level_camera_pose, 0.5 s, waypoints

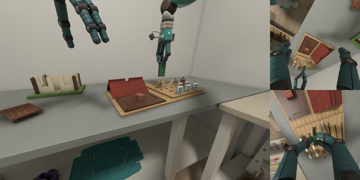R 150 5 513, -1 100 6, -22 -6 97, 6, tips 0 -12 145, 12 11 147, -12 12 146. L -137 -52 263, 14 97 21, -82 0 57, 126, tips 0 75 145, 12 -74 147, -12 -74 147. Base. Head -46 18. Camera 187, 0 31 95, 100 0 0
R538501378499600506478494597006t500500500i500500500m500500500 L466487316514597521418500557126t500500500i500500500m500500500 B500500500 E500500

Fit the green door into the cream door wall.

R530495380499600506491494599000t500507497i500494498m500495499
